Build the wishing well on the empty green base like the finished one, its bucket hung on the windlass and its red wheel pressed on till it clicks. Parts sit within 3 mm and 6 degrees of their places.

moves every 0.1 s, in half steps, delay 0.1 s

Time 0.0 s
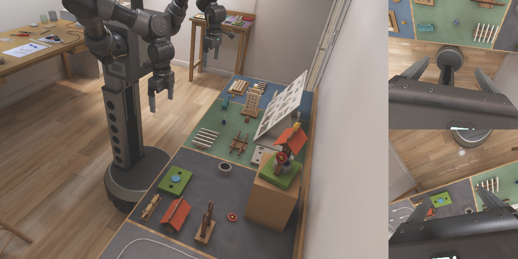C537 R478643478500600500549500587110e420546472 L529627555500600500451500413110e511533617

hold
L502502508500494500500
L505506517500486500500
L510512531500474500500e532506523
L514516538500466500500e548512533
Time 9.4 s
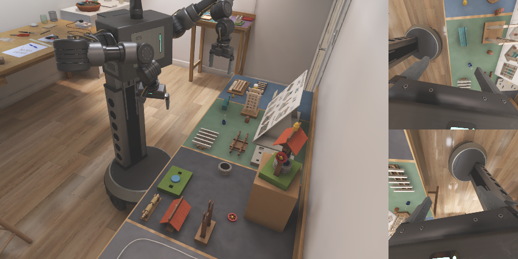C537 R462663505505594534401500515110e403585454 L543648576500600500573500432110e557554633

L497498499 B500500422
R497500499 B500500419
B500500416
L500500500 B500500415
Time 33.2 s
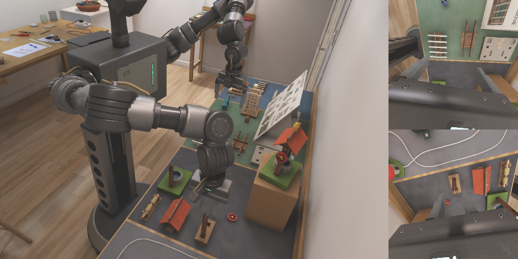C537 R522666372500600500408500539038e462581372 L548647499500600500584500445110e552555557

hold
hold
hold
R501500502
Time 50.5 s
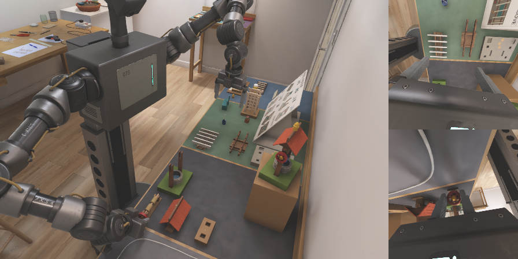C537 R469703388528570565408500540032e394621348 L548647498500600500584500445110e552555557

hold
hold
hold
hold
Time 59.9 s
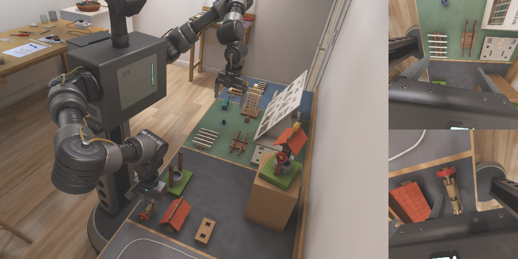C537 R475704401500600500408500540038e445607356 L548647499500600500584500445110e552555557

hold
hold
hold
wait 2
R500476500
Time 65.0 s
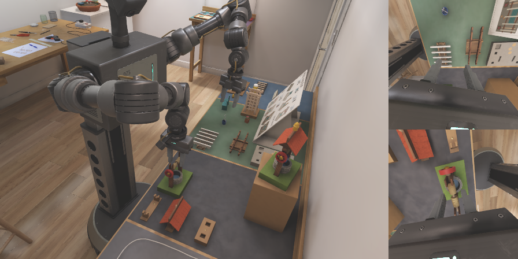C537 R495677433500600500408500538037e473580383 L551661515490599491577502436047e558573580

R493424445500466500500 L510570587485518513500
R493444418500460500500e423462455 L512574584485518513500
R493462397500462500500e419478450 L511576576486518515500e467590582
R495474389500462500500e421490449 L508572558487516512500
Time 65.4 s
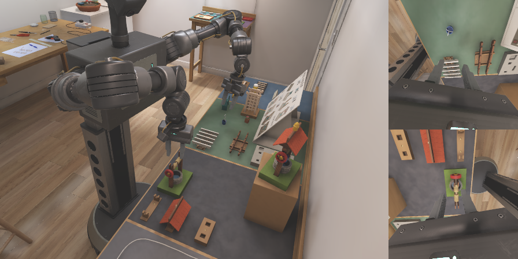C537 R494662424500600500402500519037e460570378 L553675533479596482568501427043e554593603

R493478385500462500500 L504562541490514509500
R493480385500462500500 L502536520495508504500
R490480382498462501500
R491480385498462501500
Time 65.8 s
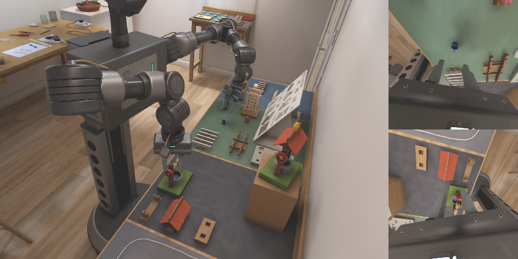C537 R493657401500600500400500493037e445569368 L554687542470593477561500421043e550604611

R492480387498462501500e448484487
R494480387500462500500e455474497
R494476387500462500500e465478501
R494478387498464501500
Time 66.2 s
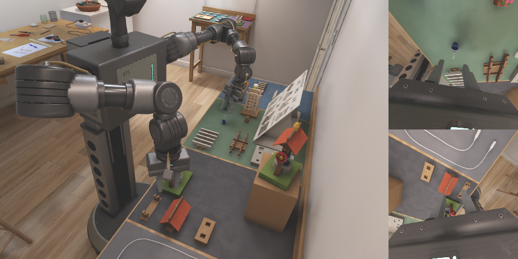C537 R492653378500600500405500467037e434567364 L554687542470593477561500421043e550604611

R493480389497464499500
R495484403497468499500
R495486424498474501500
R499490456498484501500 L500500500
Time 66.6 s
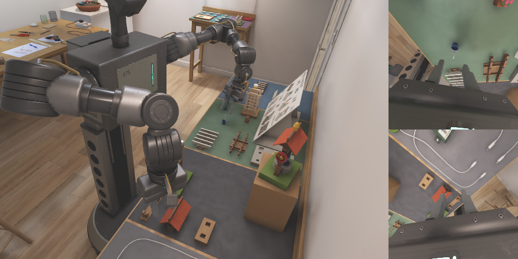C537 R490649357500600500416500446037e430566363 L554687542470593478561500421043e550604611

hold
hold
hold
hold
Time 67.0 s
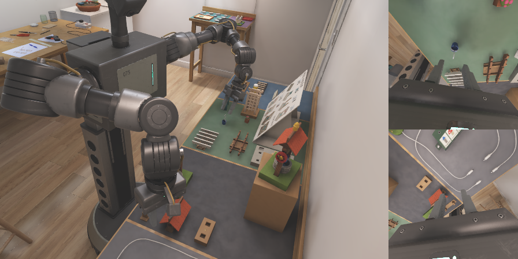C537 R490648351500600500420500440037e430566364 L554687542470593477561500421043e550604611

L498518501498500501500e499518504
L497538503e501528502
L497554505
L501558502
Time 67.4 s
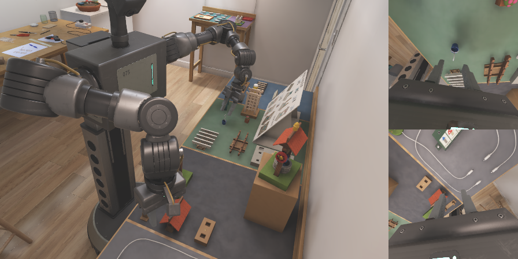C537 R490648351500600500420500440037e430566364 L554691542470593477561500421043e550607611

L500556500
L499548498e508524493
L499534498
L500522500
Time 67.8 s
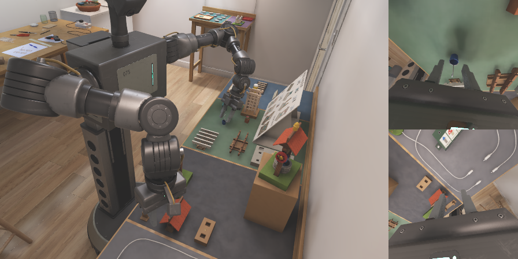C537 R490648351500600500420500440037e430566364 L554702542470593477561500421043e552611609

L501510502
hold
L498500501
L497500499500498500475
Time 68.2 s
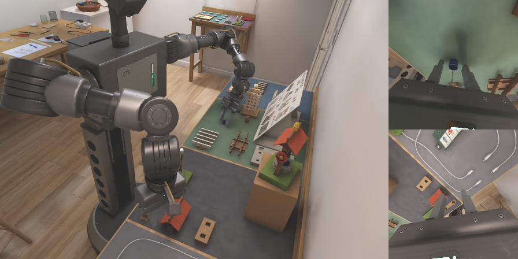C537 R490648351500600500420500440037e430566364 L554705542470593477561500421043e552612609

L500500500
hold
hold
hold
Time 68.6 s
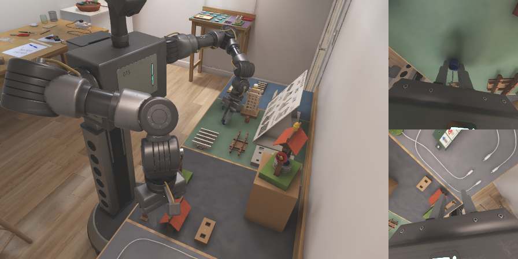C537 R490648351500600500420500440037e430566364 L554705542470593476562500421022e552612609

hold
L500498500500500500495
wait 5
L498488486500504500500
L499476469500506500500
L501470437500512500500
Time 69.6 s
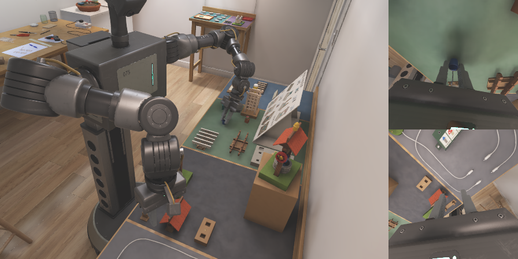C537 R490648351500600499420500440037e430566364 L553703541470593477560500420022e553612609

L504472411500516500500
L503478409500516500500
L503482428500512500500
L500490460
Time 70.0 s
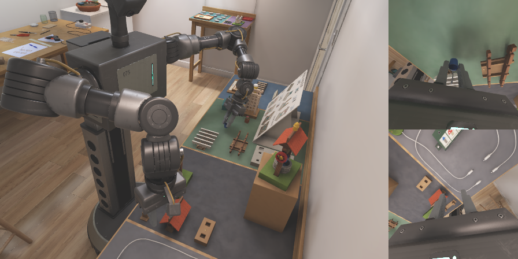C537 R490648351500600500420500440037e430566364 L554698523468593481552500414022e563608592

hold
hold
hold
L500500500
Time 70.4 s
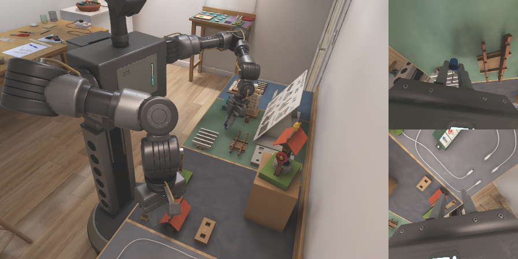C537 R490648351500600499420500440037e430566364 L554697522468593480551500414022e563608590

R499502498 L499510498
L500526500500502500500
L501538502
L501536502
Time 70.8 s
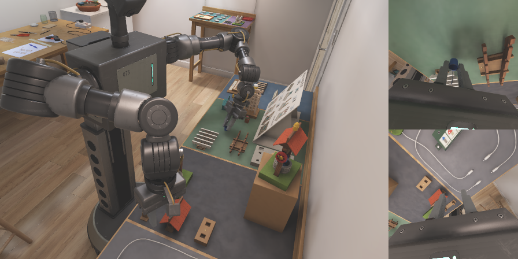C537 R490648351500600500420500440037e430566364 L554701522467593481550500414022e564610589

L500526500e504506492
L500512500
hold
hold
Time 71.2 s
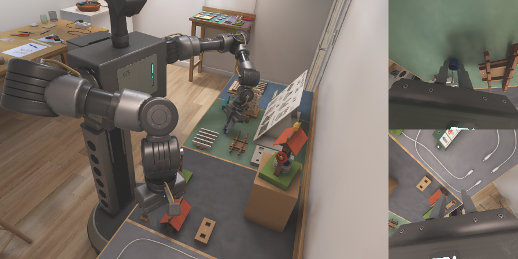C537 R490648351500600500420500440037e430566364 L554705522467593481550500414022e564611588

hold
L500502500500500500514
hold
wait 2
L500498500
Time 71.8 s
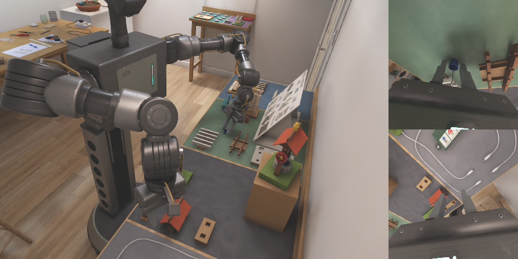C537 R490648351500600500420500440037e430566364 L554705522467593481550500414036e564611588

L500486500
L500470500498498501500
L500442500
L500424500499500503508
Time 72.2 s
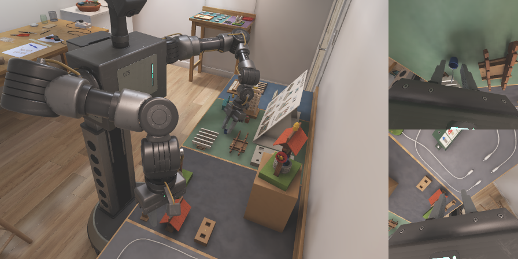C537 R490648351500600500420500440037e430566364 L554702522467592480551499414036e564610589

L500430500495500510500
L500456500488500521500
L501478502482500531500
L503490501482500535500
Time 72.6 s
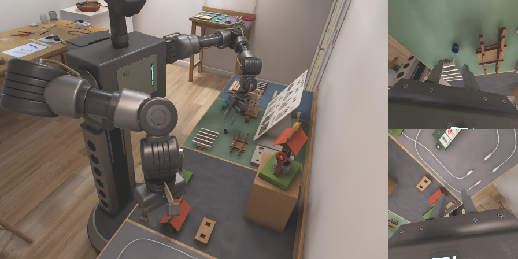C537 R490648351500600500420500440037e430566364 L554689522460588475551499414044e561607594

L501494502483500533500
L500496500486500523500
L499498498492500513500
hold
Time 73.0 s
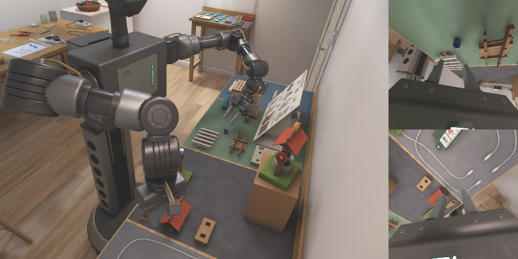C537 R490648351500600500420500440037e430566364 L555688522444576466551500414044e561609595

hold
hold
L498518501
L498538501502502499500
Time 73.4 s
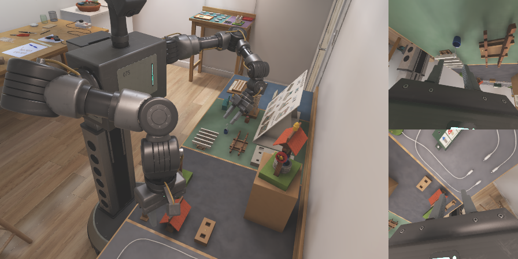C537 R490648351500600500420500440037e430566364 L555688522443574465551500414044e561610594

L498554501e511516482
L500558500e511518482
L500556500
L500550500
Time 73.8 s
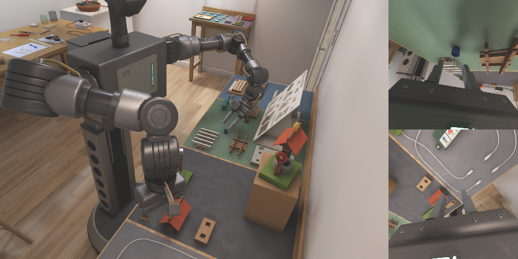C537 R490648351500600500420500440037e430566364 L554697522442574467550500414044e563613592

L501534502
L500522500
L500510500
hold
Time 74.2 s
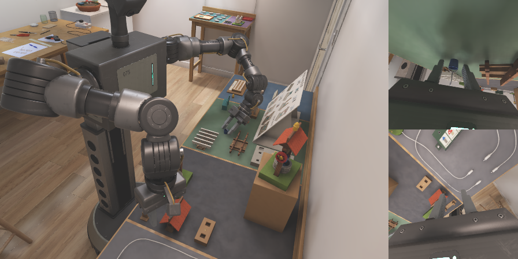C537 R490648351500600500420500440037e430566363 L554705522442574466550500414044e564616589

hold
L500498500500500500475
hold
hold
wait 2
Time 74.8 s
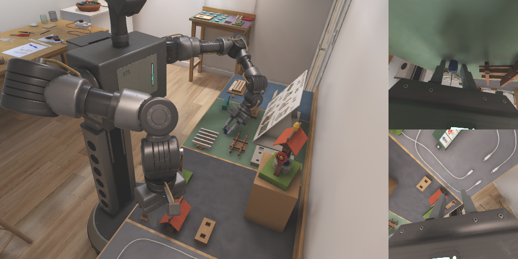C537 R490648351500600500420500440037e430566363 L554705522442575466551500414029e564616589

L500500500500500500495
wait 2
L498476501500504500500
L497450499499508498500
L493420490499514498500
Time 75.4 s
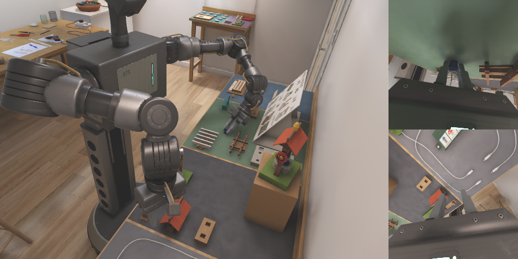C537 R490648351500600500420500440037e430566363 L554704522442574467550500413022e564616589

L482408476501522497500
L471410455501528497500
L460426433501530497500
L451450417502528499500e528466414
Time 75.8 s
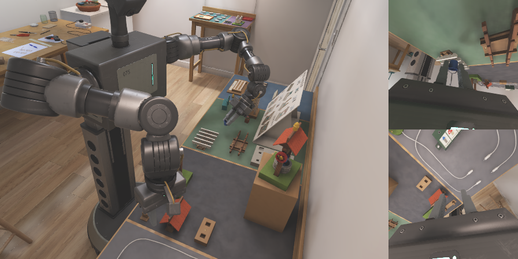C537 R490648351500600499420500440037e430566364 L551687517440576475538499407022e565607586

L444470408501526502500e525476398
L443488405501524502500
L442496403500522500500
L444498402498522501500
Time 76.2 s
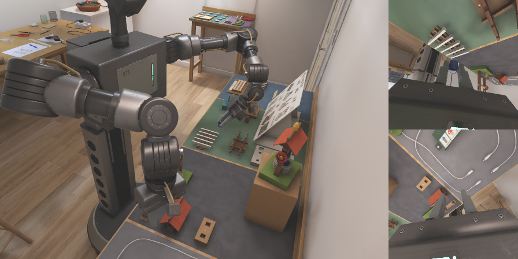C537 R490648351500600500420500440037e430566363 L541680500436576487520500402022e570602567

L442500401498522501500
L444500402500522500500
L442500403500522500500
L442500401501522502500
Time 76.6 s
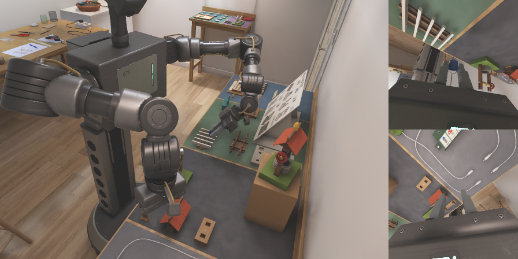C537 R490648351500600499420500440037e430566364 L530680480435576497504500400022e571603542

L444500402501520502500
L444500402500522500500
L444500402498522501500
L444502402498522501500
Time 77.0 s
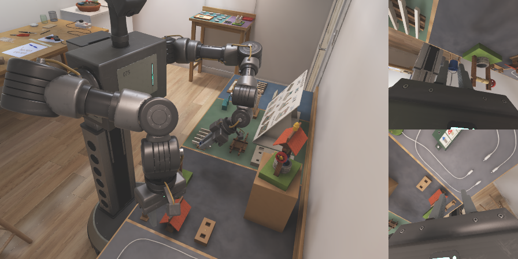C537 R490648351500600499420500440037e430566364 L519680460435575508489501401022e565603516

L444504402498522501500e419484374
L445512404500524500500e401476372
L447522412500524500500e392486381
L460536433498522501500e406508408
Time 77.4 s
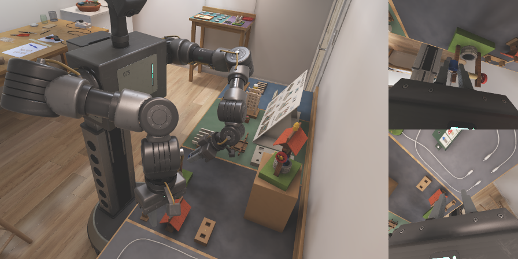C537 R490648351500600499420500440037e430566364 L507681441436575518473501404022e548600490

L476544457499518503500e428522437
L492534482
hold
hold
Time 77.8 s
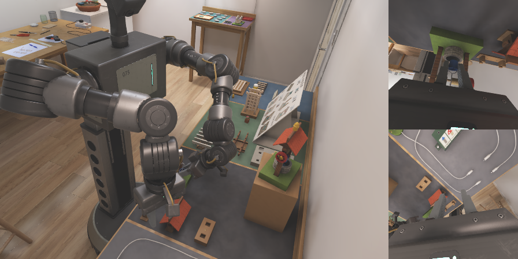C537 R490648351500600500420500440037e430566364 L501688430438574527461500408022e533603475

hold
hold
L488500508
L479500515
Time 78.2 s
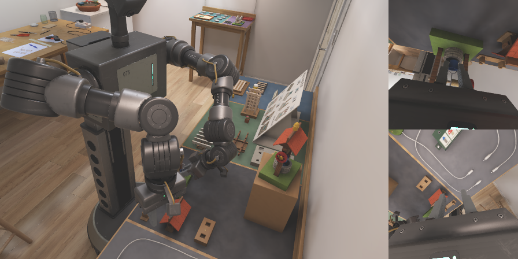C537 R490648351500600500420500440037e430566364 L501689431438574526461500408022e534603476

L478498515
L483498512
L484498509
L483500507
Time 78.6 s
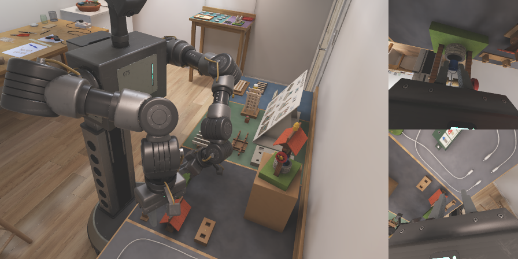C537 R490648351500600500420500440037e430566364 L498688433438574526461500408022e536602477

L487502504
L490506503
L495508504
L499510503
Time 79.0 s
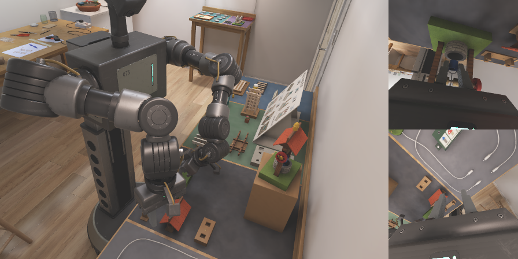C537 R490648351500600500420500440037e430566364 L495689434438574526461500408022e536602477

L500510500
L500510500
hold
L500504500
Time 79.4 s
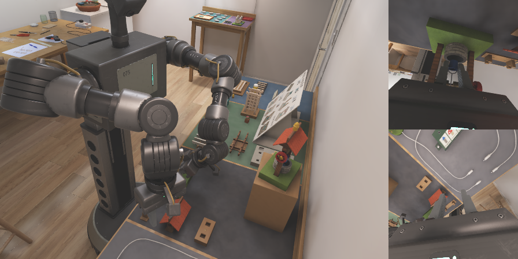C537 R490648351500600500420500440037e430566364 L495691434438574526461500408022e536604477

L500502500
hold
hold
R504512513500510500491 L500502500499500498514
R506524527500520500500 L502500499
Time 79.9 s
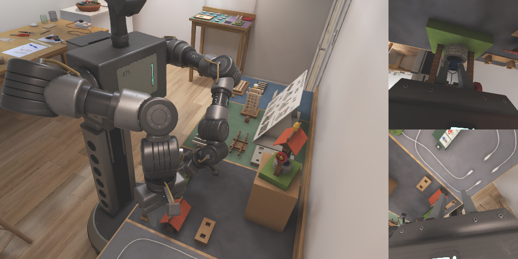C537 R490648351500600500420500440037e430566364 L495691434438574526461500408022e536604477

R509536543500532500500 L510496497
R510542551500538500500 L519486494502500499500
R512546557500542500500e515522493 L536468487
R512546557502540499500e520520496 L545446482
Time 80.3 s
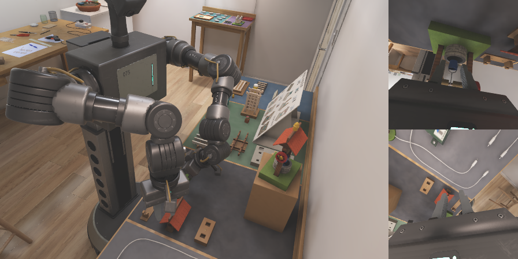C537 R492657361500600499407500463028e433571362 L498688433439574527461501408036e535602476

R512546557502542499500 L537418484
R511548555500542500500 L515396495
R510548558500542500500 L507386508500498500500
R510546558499542498500 L513390521500494500500
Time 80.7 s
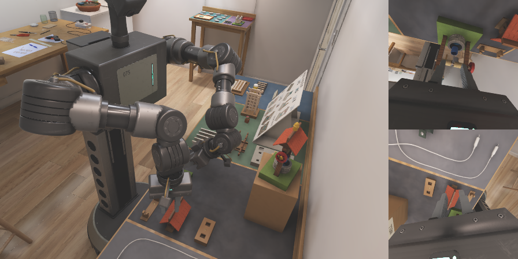C537 R494665371500600500401500488028e436574361 L503672431439575526461501408036e534593478

R512546557499542498500 L528406544500488500500
R513546557500542500500 L543426564500482500500
R513546557502540499500 L557452581501476502500
R513546557502540499500 L562470590501474502500
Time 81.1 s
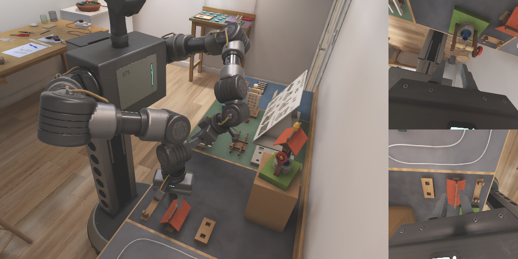C537 R497676384500600500402500520028e445582361 L511654442436575518473501404036e546577497

R509540548500536500500 L563480594501474502500
R508530537500528500500e531516511 L562482592500474500500
R502516520500516500500 L562482592500474500500e546484626
R500506508 L562482592500474500500e532484624
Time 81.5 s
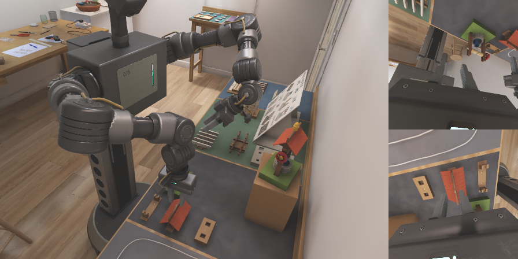C537 R498682391500600500408500538028e450586363 L522651458434575507489500401036e557576516

L562480592502474499500e528494623
L562484590502476499500
L554484578500480500500
L542488560500484500500
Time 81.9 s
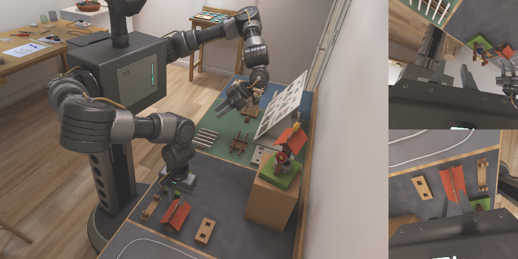C537 R498682392500600500408500539028e451586363 L536647478434575495508500400036e564574546

L523492533502490499500
L508498512
hold
hold
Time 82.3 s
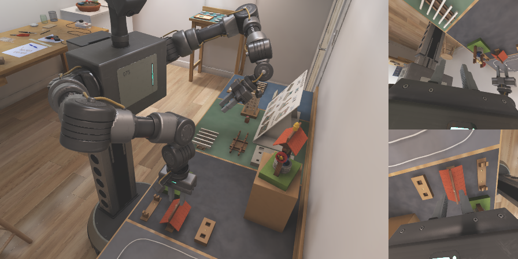C537 R498682392500600500408500539028e451586363 L539646483434575492513501401036e564574552

hold
R499518503
R497536505
R497548503
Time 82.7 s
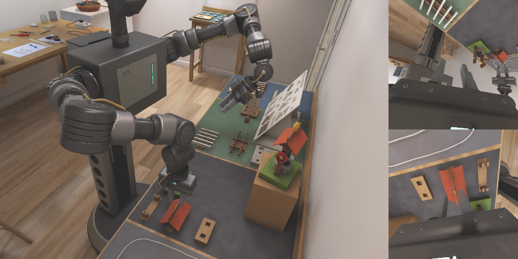C537 R498684392500600500408500539028e451587363 L539646483434575492513501401036e564574551

R498548501
R498536501
R498524501
hold
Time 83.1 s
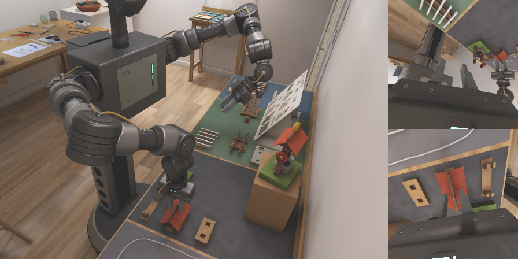C537 R498693392500600500408500539028e454593362 L539646483434575492513501401036e564574551

hold
hold
R500500500500500500472
hold
hold
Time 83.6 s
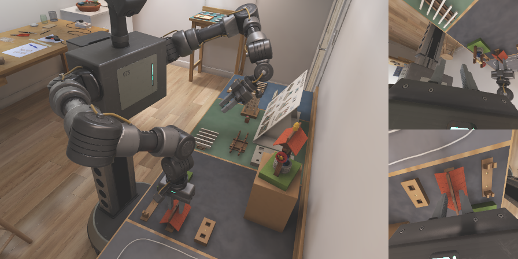C537 R498694392500600500408500539028e454594362 L539646483434575492513501401036e564574551

hold
hold
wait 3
R500480500
R500458500
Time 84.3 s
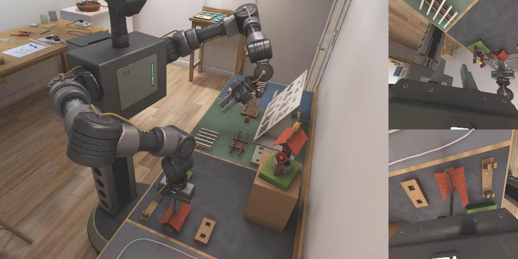C537 R498694392500600500408500539005e454594362 L539646483434575492513501401036e564574551

R500430500e483448505
R499414503e480438508
R501398502e474430510
R499394504e473430513
